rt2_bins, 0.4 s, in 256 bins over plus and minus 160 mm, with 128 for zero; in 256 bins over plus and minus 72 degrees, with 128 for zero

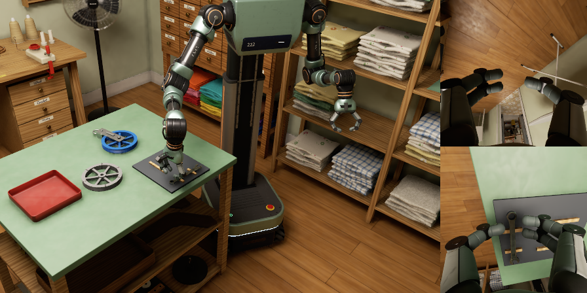R 451 -504 60, -12 -7 -99, -85 -50 14, 25, tips 0 -22 129, 12 20 131, -12 20 131. L 442 271 137, 38 0 -93, 42 89 17, 32, tips 0 25 129, 12 -24 131, -12 -24 130. Base. Camera 1748 -757 1087, -78 27 -56, 30 95 4

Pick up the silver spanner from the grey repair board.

0 126 128 106 128 128 126 204 128 128 128 128 128 128 128 128 128 128 128 128 128 128 128 190 128 128 128 128 128 128 128 128 128 128 128 128
